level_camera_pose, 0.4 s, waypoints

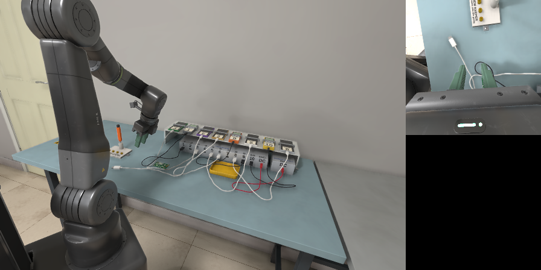R -254 384 770, -36 92 14, 36 0 93, 31. Base. Camera 505, 2 40 92, 100 -5 0
R437596442464592514536500593031 B500500500

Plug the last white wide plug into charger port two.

R416604436461592500500500600031
